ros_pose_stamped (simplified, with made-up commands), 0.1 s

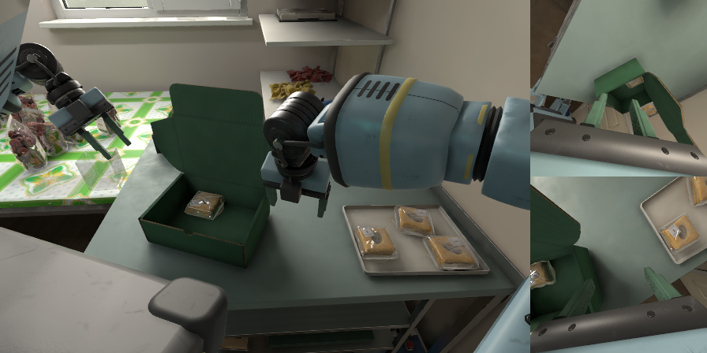R 503 -166 136, 27 -1 -96, -5 -100 0, 87. L 510 260 190, -1 -57 -82, 75 -54 37, 40. Base. Camera 115 -225 503, 76 24 -61, 30 -95 -1
right_pose: {position: {x: 0.5030, y: -0.1657, z: 0.1357}, orientation: {x: 0.991, y: -0.023, z: 0.134, w: 0.004}}
right_gripper: {position: 0.0871}
left_pose: {position: {x: 0.5102, y: 0.2599, z: 0.1898}, orientation: {x: 0.868, y: 0.394, z: -0.129, w: 0.272}}
left_gripper: {position: 0.0401}
base: {forward: 0.0000, left: 0.0000, turn_left: 0.000}

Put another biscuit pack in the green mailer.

right_pose: {position: {x: 0.5039, y: -0.2185, z: 0.1356}, orientation: {x: 0.991, y: -0.031, z: 0.131, w: 0.006}}
left_pose: {position: {x: 0.5101, y: 0.2601, z: 0.1896}, orientation: {x: 0.868, y: 0.394, z: -0.129, w: 0.271}}
